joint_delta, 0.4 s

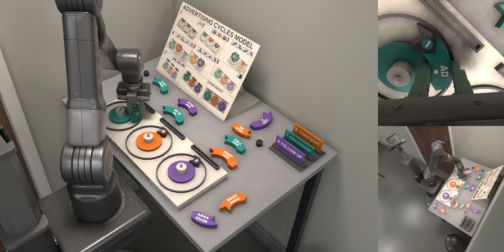R joints -48 34 108 0 38 3, 364 240 44, 0 0 -100, 71 -70 0, 30. Torso joints 468. Base. Camera -210 -767 1040, 46 57 -68, 77 -63 0

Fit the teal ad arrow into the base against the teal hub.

R499492499499508502512 B500500500
